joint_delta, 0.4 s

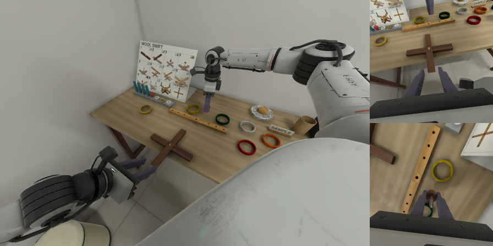R joints 98 57 -108 78 -83 81 -25, 517 -413 56, 0 0 -100, 70 -71 0, 31. L joints 59 40 -80 131 -133 59 27, 374 -29 52, 29 -60 -74, -90 -44 0, 46. Torso joints 299. Base. Head -32 47. Camera 138 -42 488, 58 -36 -73, -52 -85 0

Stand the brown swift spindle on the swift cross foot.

R506489525630482518181490 L498500499499498499500500 T501 B500500500 E501500
